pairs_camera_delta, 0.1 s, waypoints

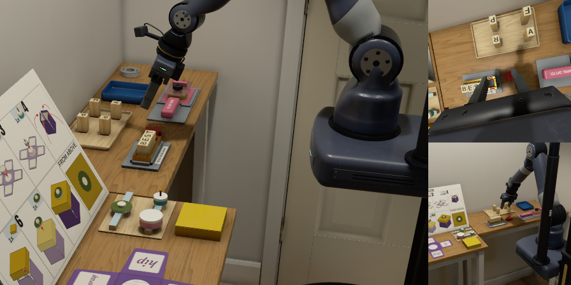R -157 -104 1673, -43 80 42, 6 -44 90, 52. Base. Camera 763, 5 -90 -44

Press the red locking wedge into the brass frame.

position x=+0 y=-12 z=+20 rotation rx=+1.3 ry=-24.4 rz=-11.3 | base forward=+0 left=+0 turn_left=+0.1
